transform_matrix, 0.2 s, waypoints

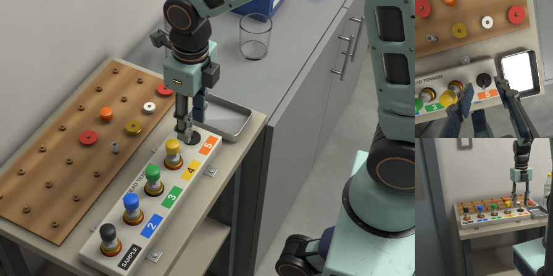R 419 -55 78, 0 0 -100, -13 -99 0, 48. Camera 115 690 961, 22 -62 -76, -94 -35 1
matrix: 0.992 -0.127 0.004 0.419 -0.127 -0.992 -0.005 -0.055 0.005 0.004 -1.000 0.078; gripper: 0.048

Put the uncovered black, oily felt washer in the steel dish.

matrix: 0.992 -0.127 0.004 0.420 -0.127 -0.992 -0.005 -0.054 0.005 0.005 -1.000 0.076
